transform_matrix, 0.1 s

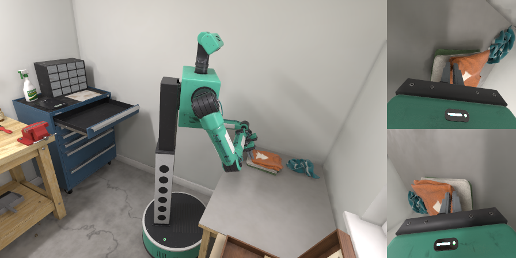R 518 69 876, 52 -22 -82, -76 32 -57, 6. L 575 202 874, 51 -23 -83, 76 -32 56, 7. Base. Camera -46 -1174 1740, 7 88 -47, 99 -3 10
right matrix: -0.393 -0.757 0.522 0.518 -0.920 0.324 -0.222 0.069 -0.001 -0.567 -0.824 0.876; gripper: 0.006
left matrix: 0.393 0.764 0.512 0.575 0.920 -0.321 -0.226 0.202 -0.008 0.560 -0.828 0.874; gripper: 0.007
base: 0.000 0.000 0.000

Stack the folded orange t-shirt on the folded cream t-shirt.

right matrix: -0.384 -0.761 0.523 0.504 -0.923 0.321 -0.211 0.076 -0.007 -0.564 -0.826 0.869; gripper: 0.000
left matrix: 0.392 0.764 0.513 0.562 0.920 -0.320 -0.227 0.209 -0.009 0.561 -0.828 0.867; gripper: 0.004
